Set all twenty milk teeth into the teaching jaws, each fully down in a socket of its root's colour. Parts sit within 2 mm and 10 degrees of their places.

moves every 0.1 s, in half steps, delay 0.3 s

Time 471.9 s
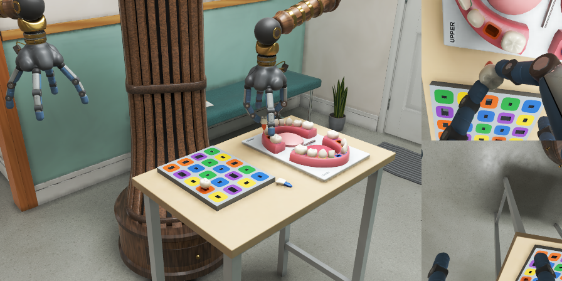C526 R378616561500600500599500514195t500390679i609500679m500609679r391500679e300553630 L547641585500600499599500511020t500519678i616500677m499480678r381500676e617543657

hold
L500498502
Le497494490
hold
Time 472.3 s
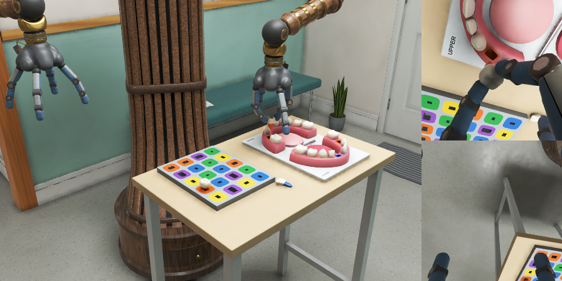C526 R378616561500600500599500514195t500390679i609500679m500609679r391500679e300553630 L552644591500600500596500529020t500519678i616500677m499480678r381500676e620546665

hold
L498512502
L498526502
L498532502
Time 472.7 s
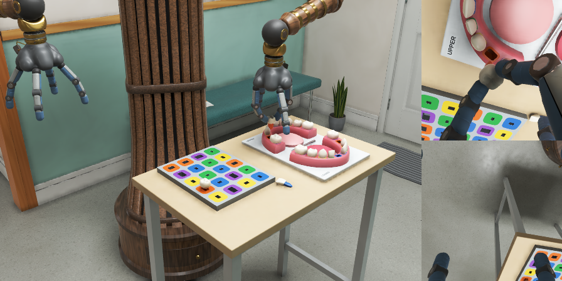C526 R378616561500600500599500514195t500390679i609500679m500609679r391500679e300553630 L552644591500600500596500529020t500519678i616500677m499480678r381500676e620545665

L498530502
L498528502
L500526502
L500524502
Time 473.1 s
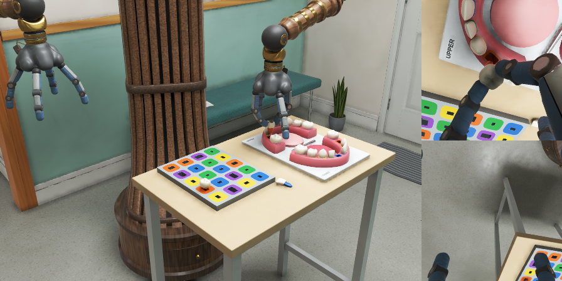C526 R378616561500600500599500514195t500390679i609500679m500609679r391500679e300553630 L552648591500600500596500529020t500519678i616500677m499480678r381500676e619548665

L500524502
L500526502
L500526502
L498518502
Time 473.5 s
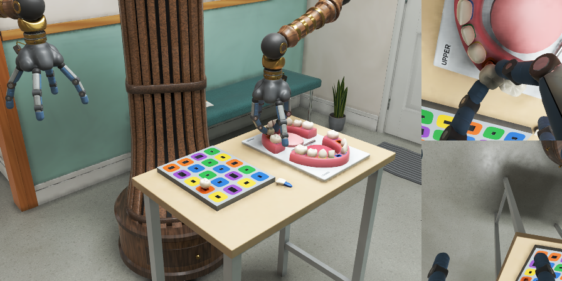C526 R378616561500600500599500514195t500390679i609500679m500609679r391500679e300553630 L552655591500600500596500529020t500519678i616500677m499480678r381500676e618552665

hold
hold
L500504502t500493497m500510495
L500500502t500501500m500501500e499494492
